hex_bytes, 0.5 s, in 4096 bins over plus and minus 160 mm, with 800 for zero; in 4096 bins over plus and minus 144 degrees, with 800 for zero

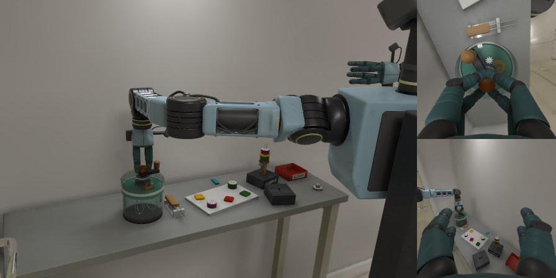R 473 171 1221, -96 7 28, 27 -2 96, 112, tips 19 -66 131, 19 66 131, -19 66 131, -19 -66 131. L -185 482 1099, 0 100 0, 25 0 -97, 0, tips 19 5 130, 19 -5 130, -19 -9 130, -19 9 131. Base. Camera 648, 2 33 95, 100 -5 0

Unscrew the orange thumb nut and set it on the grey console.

800800800800800800000800800800800800800800800800800800800800800800800800800FFF8068567F38007E08128007A281980082D811800800800
